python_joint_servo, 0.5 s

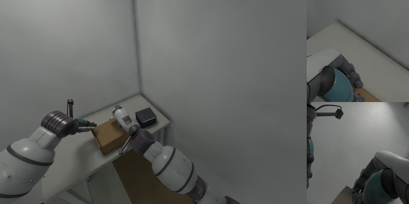R joints 28 16 -39 115 -28 -28 44, 675 94 201, 75 36 -55, 50 24 83, 0, tips 22 49 152, 29 64 154, 6 66 153. L joints 36 44 -27 119 28 -88 130, 675 250 145, 44 -55 -71, -28 -84 47, 14, tips 21 -41 154, 30 -76 155, 6 -76 155. Torso joints 526. Base. Camera 164 -17 710, 75 -15 -65, -20 -98 0
right.servo_j([0.481, 0.285, -0.676, 2.014, -0.481, -0.483, 0.772])
right.gripper.move(0.000)
right.move_thumb(0.022, 0.049, 0.152)
right.move_index(0.029, 0.064, 0.154)
right.move_middle(0.006, 0.066, 0.153)
left.servo_j([0.633, 0.767, -0.466, 2.082, 0.496, -1.539, 2.260])
left.gripper.move(0.014)
left.move_thumb(0.021, -0.041, 0.154)
left.move_index(0.030, -0.076, 0.155)
left.move_middle(0.006, -0.076, 0.155)
torso.move(0.526)
base.move(0.000, 0.000, 0.000)

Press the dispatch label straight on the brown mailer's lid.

right.servo_j([0.511, 0.249, -0.719, 1.978, -0.485, -0.495, 0.764])
right.move_thumb(0.023, 0.065, 0.146)
right.move_index(0.029, 0.051, 0.149)
right.move_middle(0.007, 0.061, 0.150)
left.servo_j([0.633, 0.768, -0.464, 2.082, 0.498, -1.538, 2.260])
left.gripper.move(0.015)
left.move_thumb(0.021, -0.041, 0.153)
left.move_index(0.030, -0.075, 0.154)
left.move_middle(0.005, -0.076, 0.155)
